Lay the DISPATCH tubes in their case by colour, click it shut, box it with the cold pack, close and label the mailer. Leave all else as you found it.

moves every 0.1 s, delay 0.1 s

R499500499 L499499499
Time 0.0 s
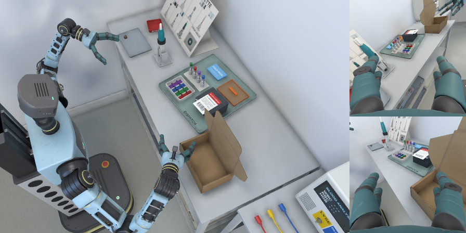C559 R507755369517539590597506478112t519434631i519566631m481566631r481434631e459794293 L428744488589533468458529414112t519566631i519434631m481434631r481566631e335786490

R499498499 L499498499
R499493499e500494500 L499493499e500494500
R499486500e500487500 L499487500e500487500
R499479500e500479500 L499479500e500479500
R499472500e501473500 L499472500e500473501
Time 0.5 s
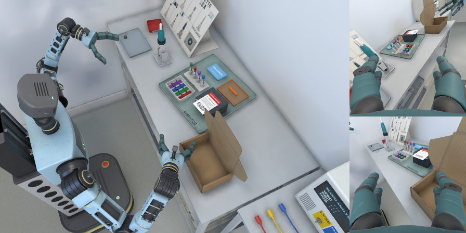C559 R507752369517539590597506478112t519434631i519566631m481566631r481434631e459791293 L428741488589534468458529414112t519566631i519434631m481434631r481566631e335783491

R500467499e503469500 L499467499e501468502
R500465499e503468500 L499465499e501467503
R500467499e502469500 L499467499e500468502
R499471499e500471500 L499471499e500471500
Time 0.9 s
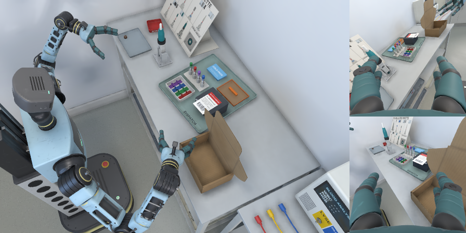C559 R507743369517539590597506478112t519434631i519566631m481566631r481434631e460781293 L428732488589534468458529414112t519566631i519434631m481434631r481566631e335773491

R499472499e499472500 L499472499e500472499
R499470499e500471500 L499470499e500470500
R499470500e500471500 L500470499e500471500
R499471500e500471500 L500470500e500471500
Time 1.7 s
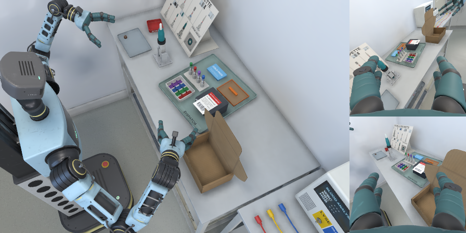C559 R507724369517539590597506478112t519434631i519566631m481566631r481434631e460763293 L428713488589534468458529414112t519566631i519434631m481434631r481566631e335755491

R499471499e500472500 L499471499e500472500
R499473499e499473500 L499472499e500472500
R499476499e498475501 L499476499e499475498
R499482499e496480501 L499482499e499480497
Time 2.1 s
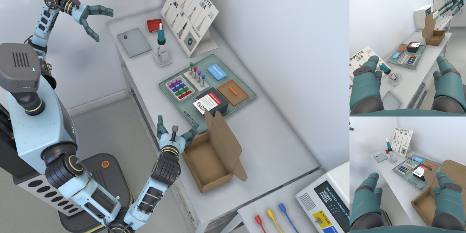C559 R507716369517539590597506478112t519434631i519566631m481566631r481434631e460754293 L428705488589534468458529414112t519566631i519434631m481434631r481566631e335746491

R499489500 L499489499
hold
hold
hold
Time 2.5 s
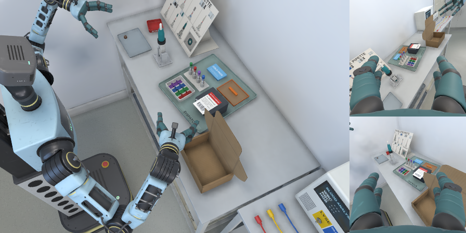C559 R507712369517539590597506478112t519434631i519566631m481566631r481434631e459751293 L428701488589534468458529414112t519566631i519434631m481434631r481566631e335743490

hold
hold
B504499505
R499499499 B514495518
B526491534
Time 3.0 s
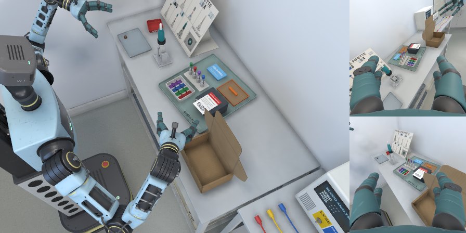C559 R507712370517539590598506479112t519434631i519566631m481566631r481434631e462751295 L427701489589533469459529414112t519566631i519434631m481434631r481566631e335743490

B532489542
B528490535
B515495518
hold
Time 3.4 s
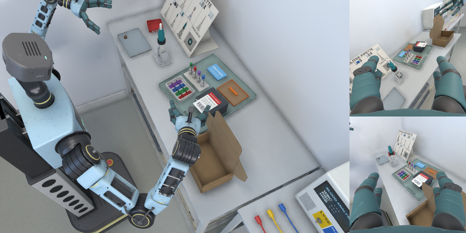C559 R521713386507540592599507489112t519434631i519566631m481566631r481434631e481751305 L430702496591534478468529410112t519566631i519434631m481434631r481566631e336743487

hold
hold
hold
hold
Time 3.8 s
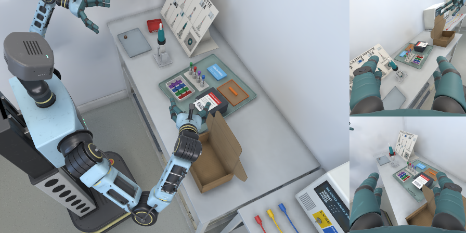C559 R518712385508539592599506489112t519434631i519566631m481566631r481434631e480751305 L426701495592533478468529410112t519566631i519434631m481434631r481566631e335743488

hold
hold
hold
hold
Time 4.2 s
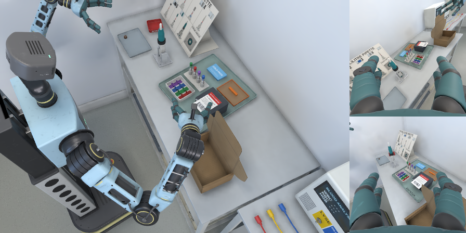C559 R519712386507539592599506489112t519434631i519566631m481566631r481434631e480751305 L428701496592534478468529410112t519566631i519434631m481434631r481566631e335743488

hold
hold
hold
hold
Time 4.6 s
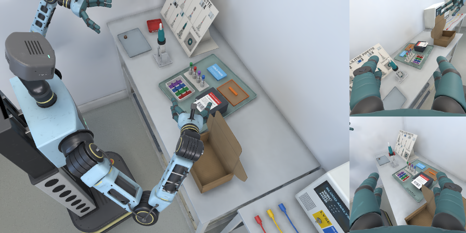C559 R519712386507539592599506489112t519434631i519566631m481566631r481434631e480751305 L428701496592534478468529410112t519566631i519434631m481434631r481566631e335743488

Le505503501
Le514510503
Le523516504
Le531519505
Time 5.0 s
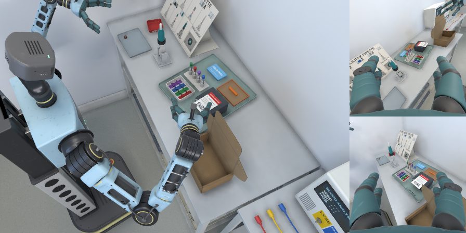C559 R519712386507539592599506489112t519434631i519566631m481566631r481434631e480751305 L428701496592534478468529410112t519566631i519434631m481434631r481566631e338745488

Le536520505
L501499499499500500500t500493500i500507500m500507500r500493500e537517505
L507500499495498502500t500488500i500512500m500512500r500488500e527508505
L517500498490496504500t500488500i500512500m500512500r500488500
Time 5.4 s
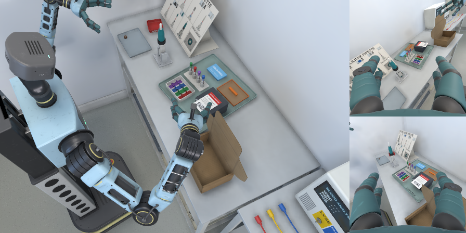C559 R519712386507539592599506489112t519434631i519566631m481566631r481434631e480751305 L428701496592533478468528409103t519559631i519440631m481440631r481560631e349751489

L531500498482492507500t500489500i500511500m500511500r500489500
L543501498474489510500t500489500i500511500m500511500r500489500
L552502498468486512500t500489500i500511500m500511500r500489500
L557504498464483513500t500489500i500511500m500511500r500489500
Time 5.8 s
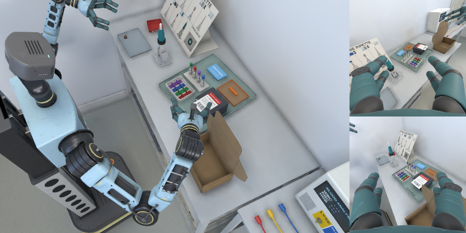C559 R519712386507539592599506489112t519434631i519566631m481566631r481434631e480751305 L440702495590537478475503403075t519545631i519453631m481453631r481547631e350744494

L558505498462481514500t500489500i500511500m500511500r500489500
L557507499461480514500t500489500i500511500m500511500r500489500e511456519
L554509500461479514500t500488500i500511500m500511500r500489500e527471516
L552511501461478513500t500488500i500512500m500512500r500488500
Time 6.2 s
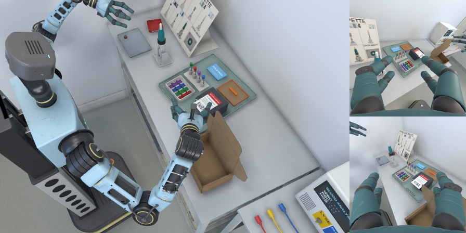C559 R519712386508539592599506489112t519434631i519566631m481566631r481434631e480751305 L458704494588543479497461408049t519531631i519466632m481466632r481534632e352730500

L550512500462478513500t500492500i500512500m500512500r500488500
L548513498462477513500t500494500i500507500m500507500r500493500
L546515497463477513500t500496500i500506500m500506500r500494500e545499503
L544516497463476513500t500495498i500507498m500507498r500493498
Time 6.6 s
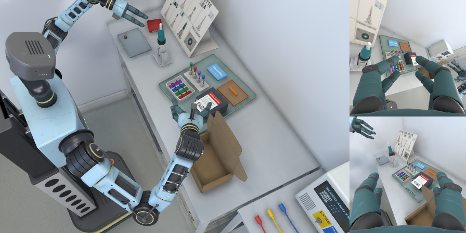C559 R519712386507539592599506489112t519434631i519566631m481566631r481434631e480751305 L473708495585548481525429434029t519522631i519476632m481476632r481524632e367730502

L541518498463476513500t500489497i500516495m500516495r500484495
L539520499463475513500t500501500i500501500m500501500r500499500
L536522499464475513500t500503501i500497501m500497501r500503501
L533524499464474513500
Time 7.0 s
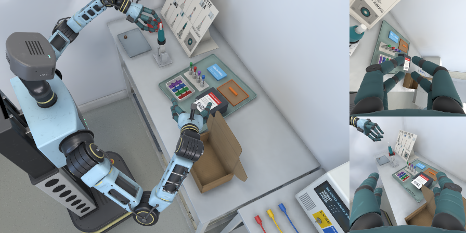C559 R519712386507539592599506489112t519434631i519566631m481566631r481434631e480751305 L486714494583554482549416474020t519519631i519482630m481482630r481518630e379730501

L530526498465473513500
L528527498465473512500
L525529498466472512500t500501500
L523530499466472512500
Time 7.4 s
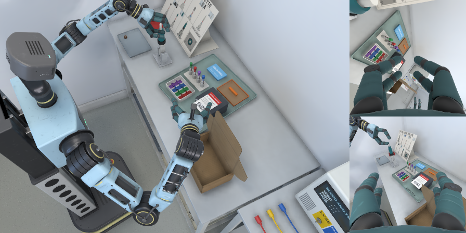C559 R519712386507539592599506489112t519434631i519566631m481566631r481434631e480751305 L496723494579559484561424521024t519520631i519480631m481480631r481520631e387732499

L521532499466471512500
L518534499466471512500
L515536499467470511500
L513537499468470511500
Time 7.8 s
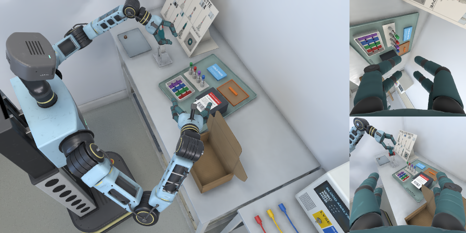C559 R519712386507539592599506489112t519434631i519566631m481566631r481434631e480751305 L502733494576564485556448564025t519521631i519480631m481480631r481520631e393735496

L510538499468469511500
L509541500469469511500
L509546499470470511500
L511550499473472510500
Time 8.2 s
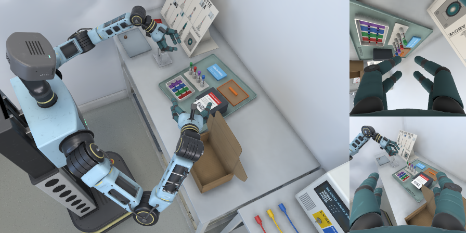C559 R519712386507539592599506489112t519434631i519566631m481566631r481434631e480751305 L506746494572568488534480592025t519521631i519480631m481480631r481520631e396739493

L516554497480480507500
L520553496488487504500
L519544496
L515532497
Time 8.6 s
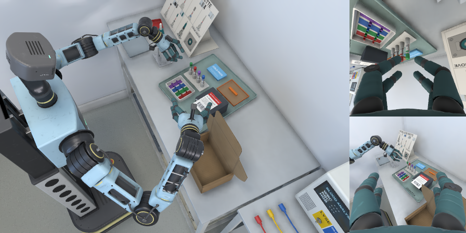C559 R519712386507539592599506489112t519434631i519566631m481566631r481434631e480751305 L511763493570571488518500598025t519521631i519480631m481480631r481520631e400744489

L509518498
hold
hold
hold
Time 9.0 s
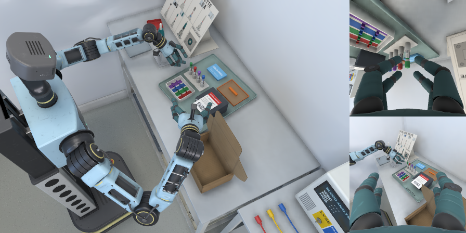C559 R519712386507539592599506489112t519434631i519566631m481566631r481434631e480751305 L514767492570571488517500599025t519521631i519480631m481480631r481520631e401745487

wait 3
L498499500
L497498500
hold
L498499500
hold
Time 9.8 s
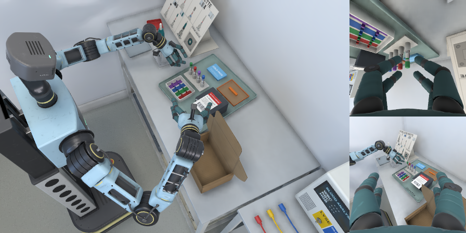C559 R519712386507539592599506489112t519434631i519566631m481566631r481434631e480751305 L514767492570571488517500599025t519521631i519480631m481480631r481520631e401745487

hold
L504504499
L509509498
L514514497
L517517496
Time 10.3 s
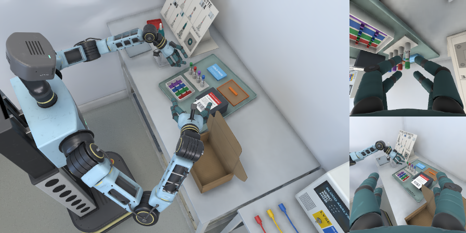C559 R519712386507539592599506489112t519434631i519566631m481566631r481434631e480751305 L515769492570571488517500598025t519521631i519480631m481480631r481520631e403745486

L516516496
L513514497
L508509498
hold
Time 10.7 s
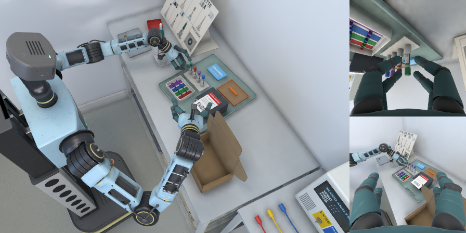C559 R520712386507539592599506489112t519434631i519566631m481566631r481434631e480751305 L521774491570571488517500598025t519521631i519480631m481480631r481520631e408745483

hold
hold
hold
L499499501499499500500t500496500i500504500m500504500r500496500
hold
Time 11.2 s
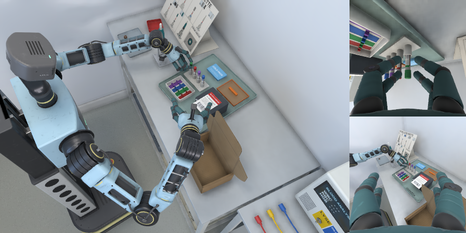C559 R519712386507539592599506489112t519434631i519566631m481566631r481434631e480751305 L521775491570571488517500599023t519520631i519480631m481480631r481520631e408745482

Lt500496500i500504500m500504500r500495500
Lt500496500i500504500m500504500r500496500
Lt500496500i500504500m500504500r500496500
Lt500496500i500504500m500504500r500496500
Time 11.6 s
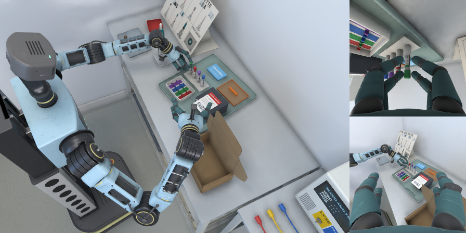C559 R519712386507539592599506489112t519434631i519566631m481566631r481434631e480751305 L522775491570571488516501599013t519514631i519485631m481485631r481515631e408745482

Lt500496500i500504500m500505500r500495500
Lt500496500i500504500m500499500r500501500
Lt500496500i500504500
Lt500496500i500504500r500501499
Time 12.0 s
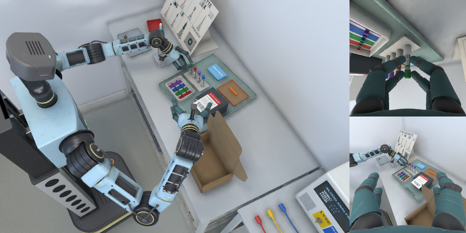C559 R519712386507539592599506489112t519434631i519566631m481566631r481434631e480751305 L521775491570571488516500599004t519510631i519490631m481485631r481515631e408745482

Lt500496500i500504500
Lt500496500i500504500
Lt500499499i500501499m500503499r500498499
Lt500495498i500508497m500510497r500491498
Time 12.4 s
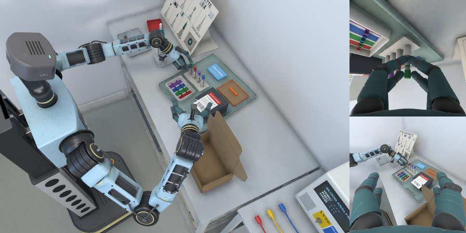C559 R519712386507539592599506489112t519434631i519566631m481566631r481434631e480751305 L521775491570571488516501599000t519506631i519492631m481485631r481515631e408745482

Lt500498500i500504500m500505500r500496501
Lt500498499i500503499m500503499r500498499
Li500504498m500504498r500497498
Lm500504498
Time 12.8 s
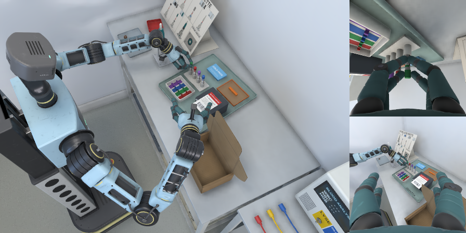C559 R519712386507539592599506489112t519434631i519566631m481566631r481434631e480751305 L521775491570571488516500599000t519506631i519493631m481486631r481514631e408745482

hold
hold
L498490500
L498479500
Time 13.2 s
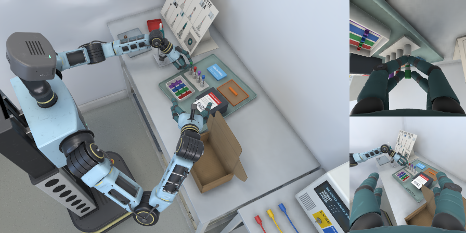C559 R519712386507539592599506489112t519434631i519566631m481566631r481434631e480751305 L521775491570571488516501599000t519506631i519493631m481487631r481514631e408745482

L498463498502503500500
L497456496506508501500
L496465491514517503500
L494482485521526505500
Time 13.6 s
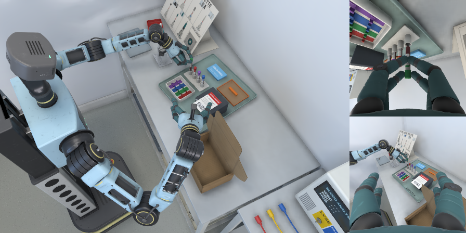C559 R519712386507539592599506489112t519434631i519566631m481566631r481434631e480751305 L521763490568572487523495597000t519506631i519493631m481487631r481514630e409740484

L493497481527533507500
L493504479530537507500
L493506478531538507500
L492507478531538507500
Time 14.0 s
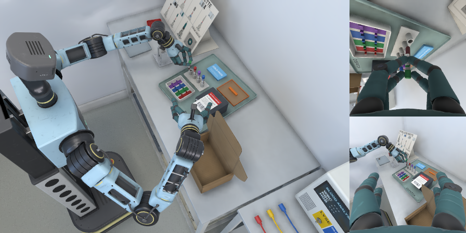C559 R519712386507539592599506489112t519434631i519566631m481566631r481434631e480751305 L519763484558580487557471577000t519506631i519493631m481487631r481514630e412735484

L492508477530538508500
L492508478530538508500i500503498
L492508478531538508500e511494491
L492508478531538507500t500498499
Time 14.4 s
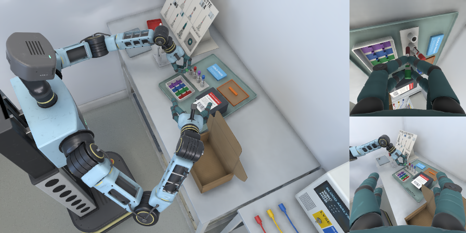C559 R519712386507539592599506489112t519434631i519566631m481566631r481434631e480751305 L517766477547588494583458535000t519506630i519493630m481487631r481514630e415732482

L492508477531538507500
L492509477531538507500
L492509477531538508500
L492509477531538508500
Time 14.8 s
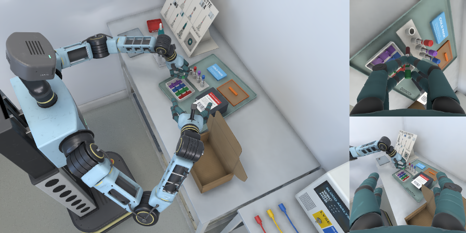C559 R519712386507539592599506489112t519434631i519566631m481566631r481434631e480751305 L515769470541591507591461484000t519506630i519493630m481487631r481514630e417731480

L491509477530538508500
L491509477530538507500
L492508478529536507500
L492508480527533506500
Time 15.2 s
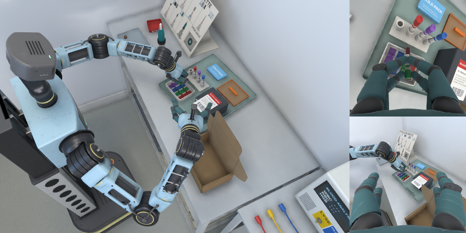C559 R519712386507539592599507489112t519434631i519566631m481566631r481434631e480751305 L512772463539590521577481439000t519506630i519493630m481487631r481514630e419729479

L494506484521527505500
L495504489515520504500
L496502494509512503500
hold
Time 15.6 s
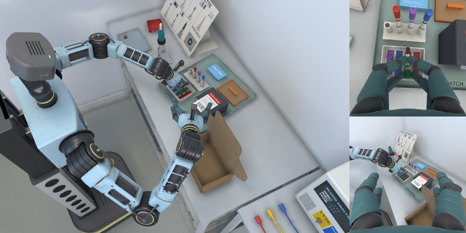C559 R519712386507539592599506489112t519434631i519566631m481566631r481434631e480751305 L511774459541587528559498419000t519506630i519493630m481487631r481514630e420728479

hold
hold
hold
L499504500
L498510500
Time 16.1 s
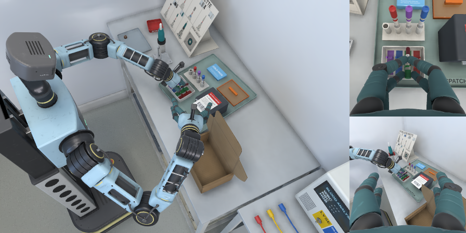C559 R519712386507539592599506489112t519434631i519566631m481566631r481434631e480751305 L511774459541586529558500418000t519506630i519493630m481487631r481514630e420728479

L498517500500500499500
L498520500
L498519500
L498515500
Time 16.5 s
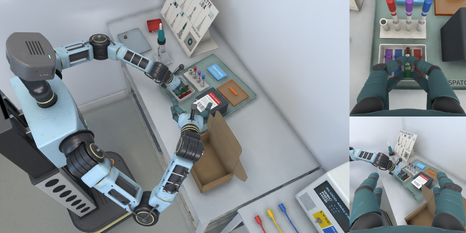C559 R519712386507539592599506489112t519434631i519566631m481566631r481434631e480751305 L511780459542586529558500418000t519506630i519493630m481487631r481514630e420730478

L498509500
hold
hold
L499500500
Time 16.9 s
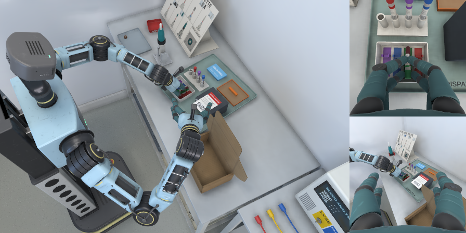C559 R519712386507539592599506489112t519434631i519566631m481566631r481434631e480751305 L511782459542586529558500418000t519506630i519493630m481487631r481514630e419731478

hold
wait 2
L499497500t500503500i500499499m500501499r500499499
L499492501t500510501i500491501m500496500r500503500
L499484501t500514501i500486501m500493501r500506501
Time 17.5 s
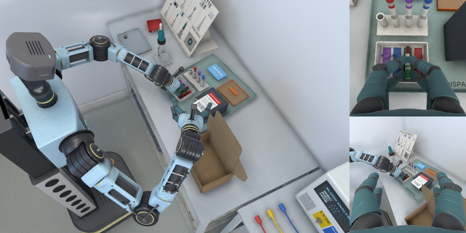C559 R519712386507539592599506489112t519434631i519566631m481566631r481434631e480751305 L511782459542586529558500418000t519508630i519492630m481486631r481515630e419731478

L499470502497497499500
L499460504493492498500m500496500
L501464509486483497500i500497500r500502500
L503477514479474495500
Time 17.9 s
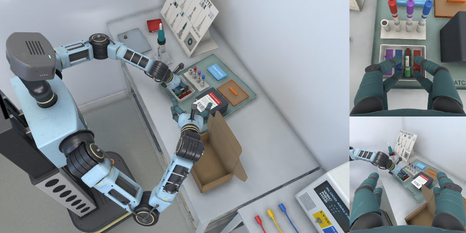C559 R519712386507539592599506489112t519434631i519566631m481566631r481434631e480751305 L511773459542587527561496421025t519520631i519480631m481480631r481520631e419728479

L504489517473467494500
L504495519470463493500
L504497519469462493500
L504497520469462493500
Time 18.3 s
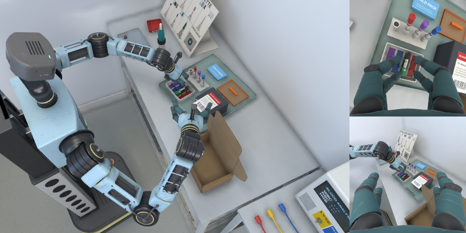C559 R520712386507539592599507489112t519434631i519566631m481566631r481434631e480751305 L512769464539591516583473451025t519521631i519479631m481480631r481521631e418729480

L504498520469462492500
L503498520469462492500
L503498519469462492500
L503498519469462493500
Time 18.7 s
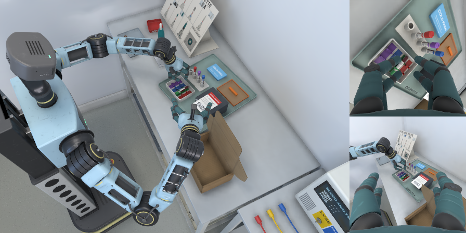C559 R519712386507539592599506489112t519434631i519566631m481566631r481434631e480751305 L514769470542591502591458499025t519521631i519479631m481480631r481521631e416732482

L503498519469462493500
L504498519469462493500
L503499519469462493500e489518501
L503498519470462492500
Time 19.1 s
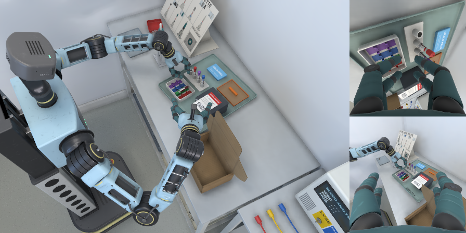C559 R519712386507539592599507489112t519434631i519566631m481566631r481434631e480751305 L516768475550586491577460549025t519521631i519479631m481480631r481521631e412737483

L503499519470462492500
L503499518470463492500
L503499517471464493500
L503499516473467494500
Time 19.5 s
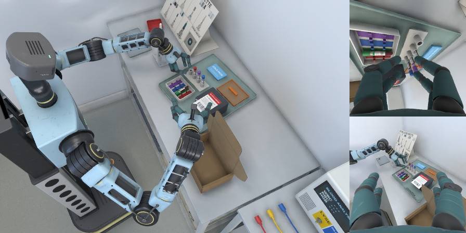C559 R519712386507539592599506489112t519434631i519566631m481566631r481434631e480751305 L518768482563577487542481589025t519521631i519479631m481480631r481521631e408742483

L502498513478473495500
L501498509484481496500
L500499505490488497500
hold
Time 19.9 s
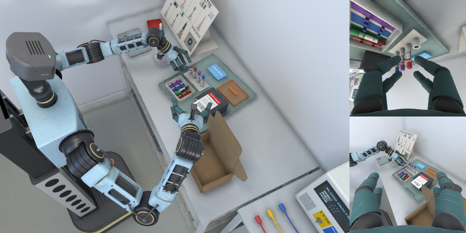C559 R519712386507539592599506489112t519434631i519566631m481566631r481434631e480751305 L519767485569571488520498598025t519521631i519479631m481480631r481521631e406745483

hold
hold
hold
L503504499501501500500
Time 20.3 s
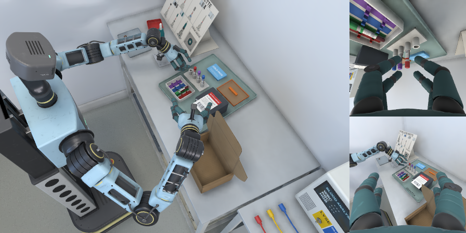C559 R519712386507539592599506489112t519434631i519566631m481566631r481434631e480751305 L519767485570570488516501599025t519521631i519479631m481480631r481521631e406746483

L508509498
L513514497
L516516497
L515515496501500500500
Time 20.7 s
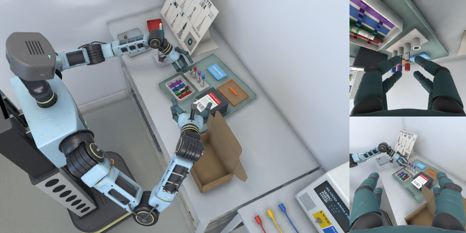C559 R519712386507539592599506489112t519434631i519566631m481566631r481434631e480751305 L522771485570571488517500599025t519521631i519479631m481480631r481521631e409745481

L513513497
hold
L503504499
hold
